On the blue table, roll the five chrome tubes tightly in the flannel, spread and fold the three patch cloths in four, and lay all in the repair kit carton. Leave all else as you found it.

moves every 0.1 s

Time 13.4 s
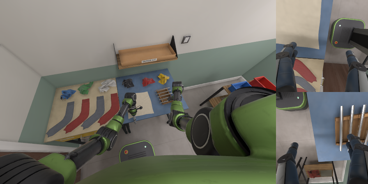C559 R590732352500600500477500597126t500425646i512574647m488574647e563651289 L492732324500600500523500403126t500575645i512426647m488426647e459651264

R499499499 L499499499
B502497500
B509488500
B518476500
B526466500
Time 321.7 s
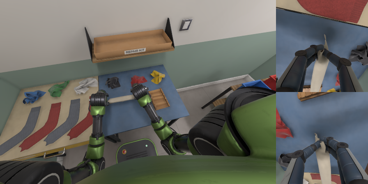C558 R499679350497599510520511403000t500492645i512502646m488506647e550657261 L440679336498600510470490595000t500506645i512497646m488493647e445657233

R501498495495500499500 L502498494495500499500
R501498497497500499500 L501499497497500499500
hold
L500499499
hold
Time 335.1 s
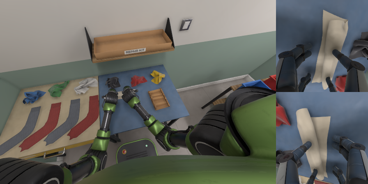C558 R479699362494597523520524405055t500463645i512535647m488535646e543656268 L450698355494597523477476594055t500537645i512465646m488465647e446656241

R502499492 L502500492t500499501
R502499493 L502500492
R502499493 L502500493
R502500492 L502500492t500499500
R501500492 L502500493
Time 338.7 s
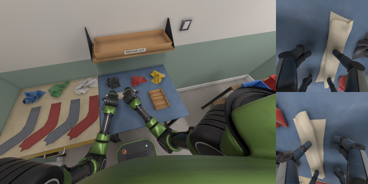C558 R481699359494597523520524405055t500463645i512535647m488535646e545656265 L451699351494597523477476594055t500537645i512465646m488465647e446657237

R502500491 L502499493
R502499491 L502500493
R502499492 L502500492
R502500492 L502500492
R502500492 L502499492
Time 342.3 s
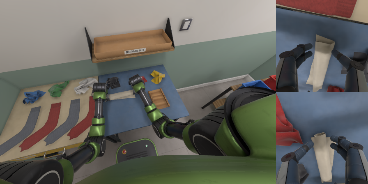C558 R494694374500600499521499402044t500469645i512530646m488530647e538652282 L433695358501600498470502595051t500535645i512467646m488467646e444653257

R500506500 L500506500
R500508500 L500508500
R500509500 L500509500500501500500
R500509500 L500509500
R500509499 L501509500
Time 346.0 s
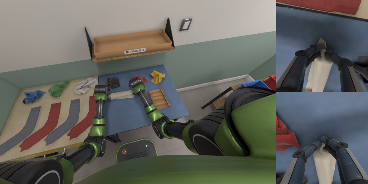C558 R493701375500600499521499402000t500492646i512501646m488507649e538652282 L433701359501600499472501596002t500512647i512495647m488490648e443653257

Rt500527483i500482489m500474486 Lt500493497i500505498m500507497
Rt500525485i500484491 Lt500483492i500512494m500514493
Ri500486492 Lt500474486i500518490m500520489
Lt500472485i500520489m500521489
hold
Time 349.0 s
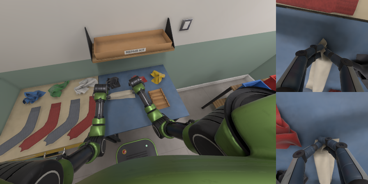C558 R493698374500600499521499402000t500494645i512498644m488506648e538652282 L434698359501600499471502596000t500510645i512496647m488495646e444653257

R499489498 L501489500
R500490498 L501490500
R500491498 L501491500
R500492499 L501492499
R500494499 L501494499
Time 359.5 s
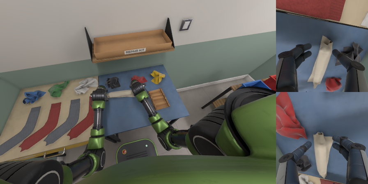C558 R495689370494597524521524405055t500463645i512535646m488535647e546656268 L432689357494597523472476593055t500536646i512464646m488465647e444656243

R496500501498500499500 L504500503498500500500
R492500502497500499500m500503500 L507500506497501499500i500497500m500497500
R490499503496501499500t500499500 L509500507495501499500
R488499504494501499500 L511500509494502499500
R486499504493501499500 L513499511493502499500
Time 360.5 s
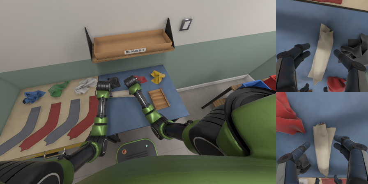C558 R485689373498600507519507402062t500460645i512539646m488539647e536652282 L440689364498600507475493597062t500540646i512461646m488461647e445652259

R486501502491501498500 L513500509490503498500
R487503501492501498500 L513504507492502498500
R488507500494500499500 L511508505494501498500
R489511500495500499500 L510511504496501499500
R491513499496500500500 L508513503496501499500
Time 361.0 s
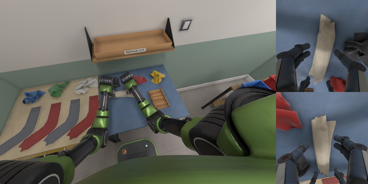C558 R479692374501600494517494402062t500460645i512539646m488539647e530648289 L446692367501600494479507598062t500540646i512461646m488461647e446649268

R494514500497500500500 L506514502497501499500
R497516500497500500500 L504516501497501499500
R498516500 L502516500
R499514500498500500500 L501514500498500500500
R500511499 L500511500
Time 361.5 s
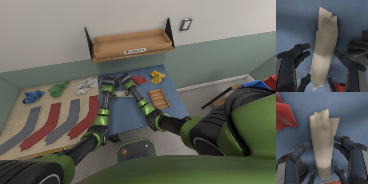C558 R477698374502599490517490402062t500460645i512539646m488539647e528647291 L448698368502599489480511597062t500540646i512461646m488461647e447648270

R500508499499500500500 L500508500499500500500
R500505499
hold
L501500499
R501499499
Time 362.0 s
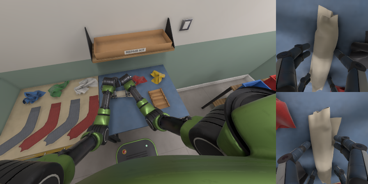C558 R477701374502599489517488402062t500460645i512539646m488539647e528646292 L448701368502599488480512597062t500540646i512461646m488461647e447648271

hold
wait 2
Rt500505500i500495500m500495500 L500499499500501500500t500495500i500505500m500505500
R500499498
Rt500505500i500495500m500495500 Lt500495500i500505500m500505500
R501499497t500501500i500499500m500499500 L500499498501501500500t500499500i500501500m500501500
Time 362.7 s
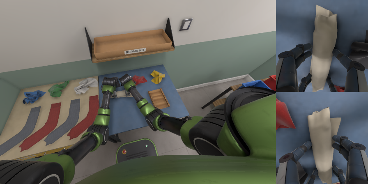C558 R477701374502599489517488402054t500464645i512535646m488535647e528647291 L448701368502599488481512597054t500536646i512465646m488465647e447648271

R501499498501500500500t500504500i500497500m500497500 Lt500495499i500503500m500503500
R501499498t500502500 Lt500497500
Rt500504500i500497500m500497500 L501499499501500500500t500496500
Rt500501500i500499500m500499500 Lt500500501i500500501m500501500
Lt500496500i500503500m500503500
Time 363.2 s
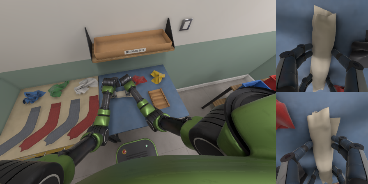C558 R477701373502599489517489402048t500467645i512532647m488532647e529647291 L448701368502599489482511598049t500533646i512467647m488468647e447648270

Lt500492498i500506499m500506499
Lt500493498i500505499m500505499
Lt500496499
Lt500498500i500503500m500503500
L500500499t500499500i500502500m500502500
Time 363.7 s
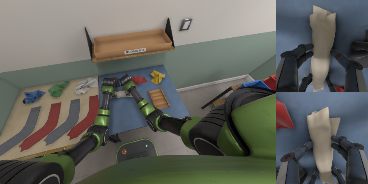C558 R477701373502599489517489402048t500467645i512532647m488532647e529647291 L448701368502599489482511598043t500530645i512470646m488470646e447648270

Li500501500m500501500
Lt500499500
hold
hold
Lt500499500
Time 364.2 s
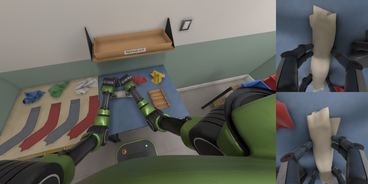C558 R477701373502599489517489402048t500467645i512532647m488532647e529647291 L448701368502599489482511598044t500531645i512470646m488470646e447648270

Lm500501500
hold
R500499498501500500500t500505500i500495500m500495500 L500500499501500500500t500497500i500502500m500503500
R500499497503500501500 L501499498503500501500t500493499i500505499m500505499
R501499496506500501500i500495500m500495500 L501499496505500501500t500490498i500507499m500508499
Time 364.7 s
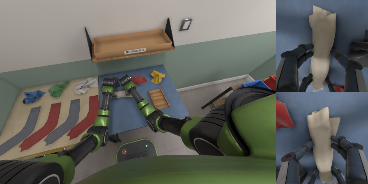C558 R477701373501600491517490402045t500469646i512530647m488531647e529647290 L448701368502600490482510598043t500530645i512470646m488470646e447649269

R502499495508500501500t500504499i500497499m500497499 L501499495508500502500t500490498i500508499
R502499494509500501500t500508498i500494499m500494498 L501500495509500502500t500491498m500508499
R501499494510500502500t500511497i500492498m500491498 L501500495510500502500t500495499i500504499m500505499
R501500495510500502500 L501500495510500502500
R502500494510500502500t500509498i500493499 L501501495510500502500
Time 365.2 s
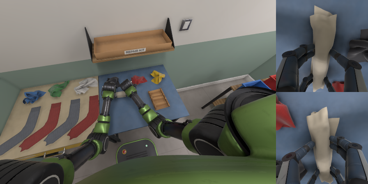C558 R478700372499600504517504402038t500472644i512527646m488528646e533651283 L448700367499600504482496598037t500527645i512474646m488473646e447652261

R502500494510500502500t500509498m500493499 L501501495510500502500t500495499i500503500m500505500
R502500494510500502500i500494499m500493499 L501501495510500502500t500494499i500504500m500505500
R502500495510500501500t500506499 L501501495510500502500t500494499
R501500495510500501500t500503500i500497500m500496500 L501501495510500502500t500496500
R501499496509500501500t500501501i500498500m500498500 L501500496509500501500t500497500i500503500
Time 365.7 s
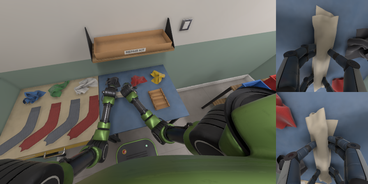C558 R478700370497598520517521404028t500478644i512523646m488523646e537654276 L448700365496598520482480596030t500523644i512477646m488476646e447654252

R501499497506500501500t500500501i500499500m500499500 L501500497506500501500i500502500
R500499498503500501500i500499500 Lt500499500i500501500
R500499499
Rt500501500 L500501500501500500500m500501500
Rt500500501 Lt500500501i500499500
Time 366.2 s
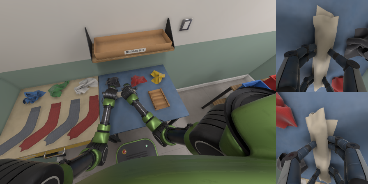C558 R478700370496597524517525405029t500477645i512523646m488523646e539654273 L449700365496597523482476595029t500524645i512477646m488477646e447655249

L500500499
hold
Li500500501
Rt500501499 Lt500499499
R501500499498500500500t500500499 L500500499498500500500t500500499
R501499497492500498500t500498500i500501501m500501501 L500500497492500499500t500501499i500499500m500499500
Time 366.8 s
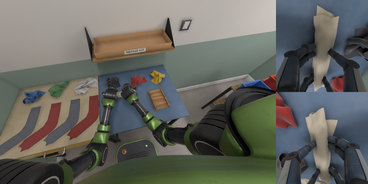C558 R478700369496597524517524404029t500477645i512523646m488523646e539654273 L449700365496597523482476596031t500524645i512476647m488477646e447655249

R501499497486500497500t500496500i500504500m500504500 L500500498486500497500t500503500i500497500m500497501
R500499500483499497500t500495500i500504500m500505500 L500500499483500497500t500504500i500496500m500496500
R500501502482499497500i500504500m500504500 L500500502482500497500m500497500
R499501504483500497500t500497500 L500501504483500497500t500503500m500498500
R499503504484500497500 L499502504484500497500
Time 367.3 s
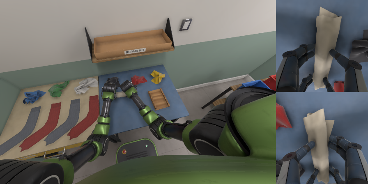C558 R478699369499600504518504402037t500473645i512527646m488527646e533651283 L449700365499600503482496598038t500529645i512473647m488473646e447652261

R499505504485500497500t500496501 L499504504485500497500t500501501
R500506504487500498500 L499505503487500497500t500500501
R500507502490500498500t500493502 L500505502490500498500
Rt500492503 L500504500494500499500
R501507499496500499500t500490503 Lt500498501
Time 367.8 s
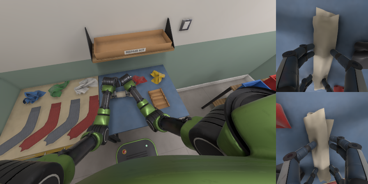C558 R478699371502599486518486403033t500477643i512527646m488527646e529647291 L448700367503599485482515597041t500530646i512472647m488473646e447648272

Rt500488504 L500503498
Rt500487504
Rt500486504 Lt500498500
Rt500485504
Rt500485504 Lt500497500
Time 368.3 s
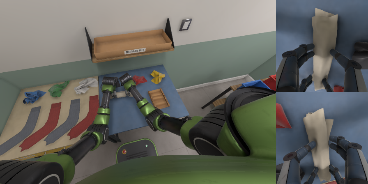C558 R477699372502599485518485403035t500476644i512527646m488527646e528647292 L448700367503599484482516597040t500530646i512472647m488473646e446647273

Rt500484504
Rt500483503i500501500m500501500 Lt500499500i500499500m500498500
Rt500479500i500509500m500509500 Lt500507500i500491500m500491500
R501506497499500499500t500485499 Lt500509499i500490500m500490500
R500503498i500507500m500507500 L500502499t500510499i500490499m500490500
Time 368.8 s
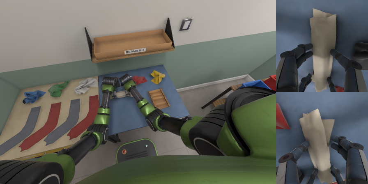C558 R478700371502599484518484403062t500454647i512533646m488533646e529647291 L448700366503599484482517597049t500532646i512466647m488466647e447647272

R500501500t500496499 L500501500t500509500i500496500m500495500
R499501502t500499499 L499500502t500506500i500501500m500499500
R499501503t500502499 L499499503m500502500
R499499503500500500500t500504500 L499498503501500500500
R500497502501500500500t500505500 L500497502t500501500
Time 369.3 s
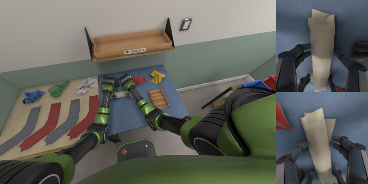C558 R478700372503599484518484403065t500454646i512536646m488536646e528646292 L448701367503599484482517597060t500540645i512463647m488463647e447647273

Rt500506500 L500496501t500498500
Rt500507500 L500497499501500500500t500497500
Lt500497500
R500499499 Lt500498500
Rt500502500
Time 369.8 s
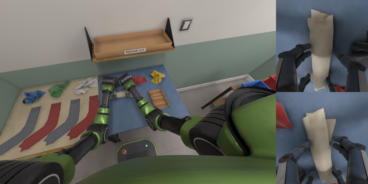C558 R478700372503599485518485403057t500462646i512536646m488536646e528646292 L448700367503599485482515597057t500538645i512464647m488464647e446647272

Lt500499500
hold
R501497499 L501497499
R501493499 L501493499
R501487499 L501487499
R500481499 L500481500
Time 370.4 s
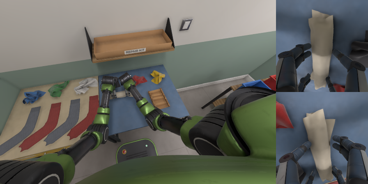C558 R478698372503599485518485403056t500463646i512536646m488536646e528646292 L448698367503599485482515597057t500537645i512464647m488464647e447647272

R502477499504500501500 L499477498503499501500
R505476498507499502500 L496475496507498502500
R511478498511498503500 L492478492510497503500
R517480499512498503500 L486480489512496503500
R521484499512498502500 L483484488512496502500
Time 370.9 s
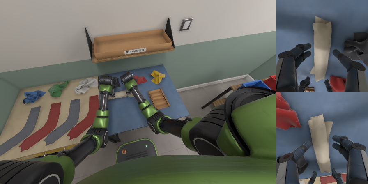C558 R480689372501600494519494402056t500463646i512536646m488536646e532649287 L446689366501600493479507598057t500537645i512464647m488464647e446650266

R522488500510498502500 L482487488511497502500
R519491500508499501500 L484491489508498502500
R516494500506499501500 L487494492506498502500
R510496500 L492496494
hold
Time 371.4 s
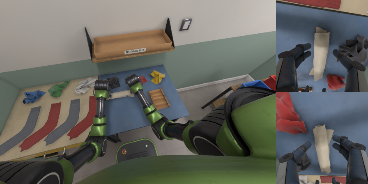C558 R488685373498600508521508403056t500463646i512536646m488536646e538653280 L439685362498600507475493597057t500537645i512464647m488464647e445653257

R502499500501500500500
R500499499
hold
hold
hold
R498501500t500497500i500504500m500504500 L502501500t500503500i500497500m500497500
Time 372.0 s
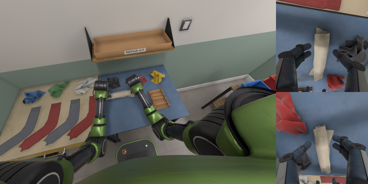C558 R488684373498600509521509403056t500463646i512536646m488536646e538653280 L438685362498600508475492596057t500537645i512464647m488464647e445653257

R496502500499500500500 L504502501
R492504500t500497500 L506504503499500500500
R490505501498499500500 L508505503498500499500
R488506501498499499500 L510507504497500499500
R487508501497499499500 L511508504497500499500
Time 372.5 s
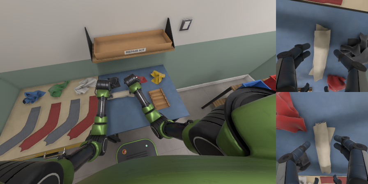C558 R485687373499600506522506403062t500460646i512539646m488539646e536652282 L441687363499600505475495597062t500540645i512461647m488461647e445652259

R486509501497500499500 L511509504497500499500
R487509501497500500500 L510509504497500499500
R488511501496500499500 L509511504497500499500
R490512500496499499500 L508512503497500499500
R492513500497499499500 L506514502497500500500
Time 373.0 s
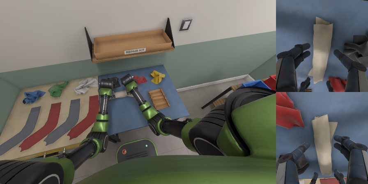C558 R479692374500600500523500403062t500460646i512539646m488539646e532650286 L445692365500600500475500597062t500540645i512461647m488461647e446651263

R495515499498499500500 L505515501498500500500
R496516499498499500500 L504516501
R498516499 L503516500499501499500
R498515499 L502515500
R499514499 L501514499
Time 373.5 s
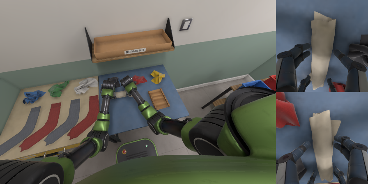C558 R478699374501600498524498403062t500460646i512539646m488539646e531649287 L447699366501600498475502597062t500540645i512461647m488461647e447651264

R499512499 L501511499
R500508499500500500500 L501508499
hold
L500502499
hold
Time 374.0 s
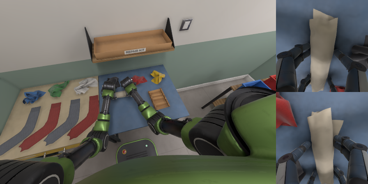C558 R477702374501600498524498403062t500460646i512539646m488539646e531649287 L447702366501600498475502597062t500540645i512461647m488461647e447651264

hold
hold
R501500499499500500500t500504500i500496500m500496500 Lt500496500i500504500m500504500
Rt500511500i500489500m500489500 L501499498t500492500i500507500m500507500
R501499498t500504499i500497500m500497500 Lt500494500i500504500m500504500
R500499498t500502500i500498500m500498500 L501499498t500490498i500508499m500508499
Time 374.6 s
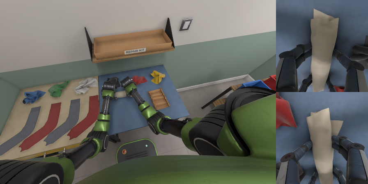C558 R478702374501600497524497403050t500467646i512533647m488533647e531649287 L447702366501600498475502597052t500535645i512466647m488466647e447651263

R500499497t500504500i500495500m500495500 L501499498t500486497i500511498m500511498
Ri500495500m500495500 Lt500487497i500511498m500511498
Ri500495500m500495500 L500499498t500488498i500511498m500510498
Rt500504499
R501500498t500510498i500493499m500493499
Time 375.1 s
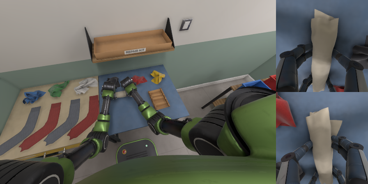C558 R478702373501600497524497403047t500467646i512532647m488532647e531649287 L447702365501600498475502597046t500531645i512468646m488469646e447651263

Rt500515496i500489498m500489498 Lm500510498
Rt500515496
hold
Rt500513497i500489498m500490498 Lt500488497i500510498m500510498
Ri500494499m500494499 Lt500494499i500506500m500506500
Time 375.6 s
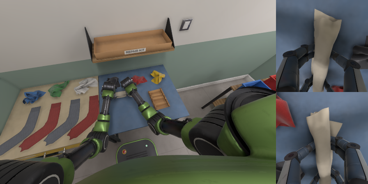C558 R478702373501600497524497403024t500481642i512521645m488522645e531649287 L447702365501600498475502597026t500520642i512478645m488478644e447651263

Rt500501501i500497500m500497500 Lt500498501i500503501m500503501
Rt500499502i500499501m500499501 L501500499t500501502i500501501m500501501
Rt500498502i500501501 Lm500500501
hold
Lt500500501m500499501
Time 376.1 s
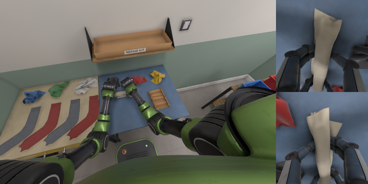C558 R478702373501600497524497403025t500479644i512521646m488522646e531649287 L447702365501600498475502597026t500522644i512479646m488479646e447651263

Lt500501501i500500501
Rm500499500
Rt500499500
Ri500501500m500500501 L500499499
R500499500t500499501
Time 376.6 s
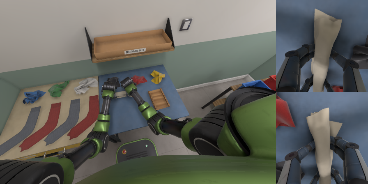C558 R478702373501600497524497403026t500478645i512521646m488522646e531649287 L447702365501600498475502597027t500523645i512478647m488478646e447651263

R500498499 L500497499
R500496499 L500496499
R500493498m500500499 L501493498
R501491498m500499499 L501492498
R501490498 L501490498
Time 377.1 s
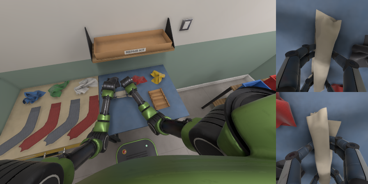C558 R478700373501600497524497403027t500478645i512522646m488522646e531649286 L447700365501600498475502597027t500523645i512478647m488478646e447651262

R501490498 L500490497
R500490498 L500490498
R500491498 L500491498
R500493498 L501493498499500500500
R501495498 L501495498
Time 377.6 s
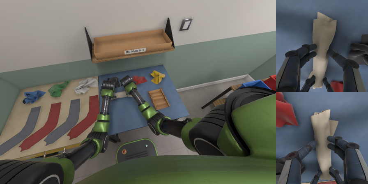C558 R478696372501600497524497403027t500478645i512522646m488522646e531649286 L447697364501600498475503597027t500523645i512478647m488478646e447651262

Rt500497500i500503501m500503500 Lt500503500i500497500m500497500
Rt500493500i500506501m500506500 Lt500506500i500494500m500494500
Li500494500
Ri500504500
Rm500502500
R500498500t500494500i500507500m500507500 L500498499t500507500i500493500m500493500
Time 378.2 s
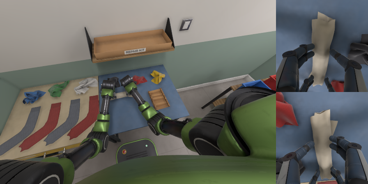C558 R478696372501600497524497403039t500471646i512528647m488527646e532649286 L447696364501600497475503597039t500529645i512472647m488472646e447651263

R501496500t500492500i500508500m500509500 L498496499t500512500i500488500m500488500
R504493500 L496493498
R508491501i500504500 L493491497
R512491502 L489491496
R516494503499500500500 L486494495499499500500
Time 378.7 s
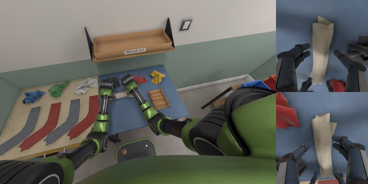C558 R480694372500600497524497403055t500463646i512535647m488536646e532650286 L446694364501600497475503597061t500540645i512461647m488461646e446651262

R518498503 L483497495498498500500
R520500503498501499500 L482500494
R520501503498501499500 L482500494498498500500
R520500503498501499500 L482500494498498500500
R518502503 L484502495498498500500
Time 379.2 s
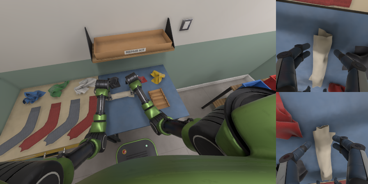C558 R488693374501600494523494403055t500463646i512535647m488536646e535650286 L437693361501600494473506596062t500540645i512461647m488461646e444651262

R515506503 L487506496
R511509502 L491509497499499500500
R506509501 L495510498
R503507500 L497507499
hold
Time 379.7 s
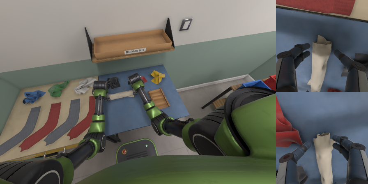C558 R493696375501600494523494403055t500463646i512535647m488536646e537651286 L433696360502600493471507596062t500540645i512461647m488461646e443652262

L500501498
hold
hold
hold
R500502500 L500502500
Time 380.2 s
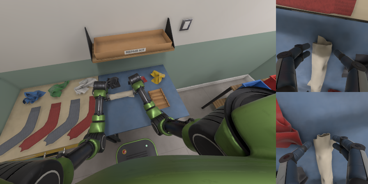C558 R493697375501600494523494403055t500463646i512535647m488536646e537651286 L433697360501600493471507596062t500540645i512461647m488461646e443652262

R500505500 L500505500
R500507499 L500507499
R501507499 L500507499
R501507499 L500507499
R501507499 L501507499
